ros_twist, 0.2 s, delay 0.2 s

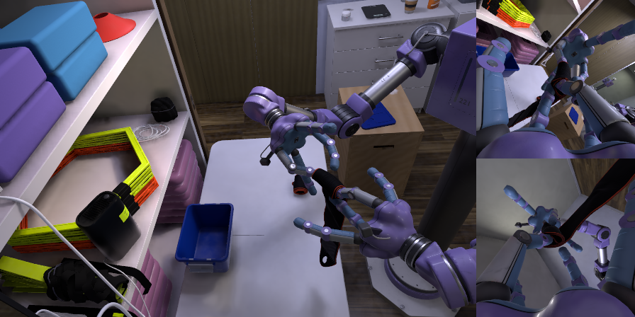R 680 -79 552, 0 98 -22, -100 1 5, 24, tips 0 -21 178, 146 0 158, 0 22 179, -145 0 159. L 704 -9 531, 0 -99 -14, 0 -14 99, 0, tips 0 10 181, 116 0 177, 4 -9 183, -115 0 177. Camera 1078 303 1140, -30 -66 -69, -83 54 -15

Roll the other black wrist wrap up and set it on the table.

right_twist: {linear: {x: 0.003, y: -0.002, z: -0.001}, angular: {x: 0.01, y: -0.10, z: 0.05}}
right_gripper: {position: 0.013}
right_thumb: {thumb_x: 0.000, thumb_y: 0.013, thumb_z: -0.001}
right_index: {index_x: 0.000, index_y: 0.000, index_z: 0.000}
right_middle: {middle_x: 0.000, middle_y: -0.013, middle_z: -0.002}
right_ring: {ring_x: 0.000, ring_y: 0.000, ring_z: 0.000}
left_twist: {linear: {x: 0.000, y: 0.000, z: 0.000}, angular: {x: 0.00, y: 0.00, z: 0.00}}
left_gripper: {position: 0.000}
left_thumb: {thumb_x: 0.000, thumb_y: 0.000, thumb_z: 0.000}
left_index: {index_x: 0.000, index_y: 0.000, index_z: 0.000}
left_middle: {middle_x: 0.000, middle_y: 0.000, middle_z: 0.000}
left_ring: {ring_x: 0.000, ring_y: 0.000, ring_z: 0.000}
